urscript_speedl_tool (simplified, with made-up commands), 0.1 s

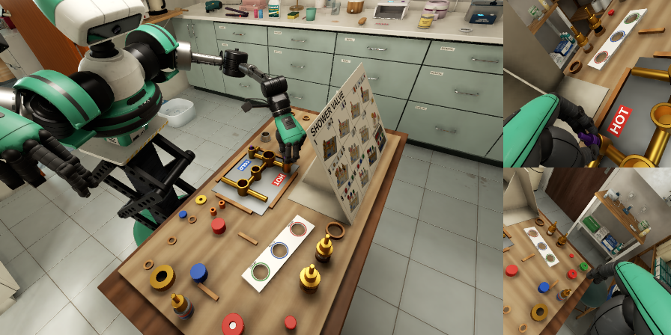R -319 244 258, 0 100 0, 94 0 -34, 96, tips 15 -12 123, 23 106 124, 6 106 125, -10 40 66, -21 39 60. L 69 527 588, 0 100 0, -42 0 91, 9, tips 15 -35 124, 24 -59 126, 6 -59 125, -10 -43 56, -22 -42 51. Base. Camera 604, -6 69 72, 100 8 0

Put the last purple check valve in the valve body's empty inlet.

right: speedl(in_tool([0.000, 0.000, 0.000, 0.00, 0.00, 0.00]), a=5)
right: rq_move(0)
right: set_thumb([0.000, 0.000, 0.000])
right: set_index([0.000, 0.000, 0.000])
right: set_middle([0.000, 0.000, 0.000])
right: set_ring([0.000, 0.000, 0.000])
right: set_little([0.000, 0.000, 0.000])
left: speedl(in_tool([-0.008, 0.006, 0.010, 0.00, 0.00, 0.00]), a=5)
left: rq_move(255)
left: set_thumb([-0.010, 0.080, 0.020])
left: set_index([0.010, -0.060, 0.010])
left: set_middle([0.000, -0.040, 0.010])
left: set_ring([0.000, 0.000, 0.000])
left: set_little([0.000, 0.000, 0.000])
set_base([0.000, 0.000, 0.00])
